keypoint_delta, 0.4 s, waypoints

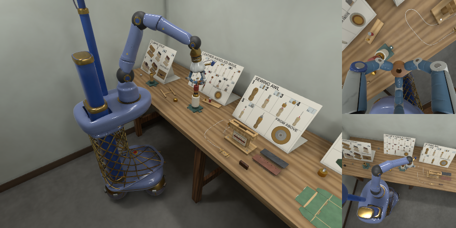R 164 602 1122, 18 98 0, -55 10 -83, 27, tips 0 -22 132, 19 10 132, -18 10 131. Base. Camera 1659, -1 60 80, 100 3 0

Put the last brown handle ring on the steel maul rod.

R470493586479503499501500519t500506497i491495496m509495493 B500500500
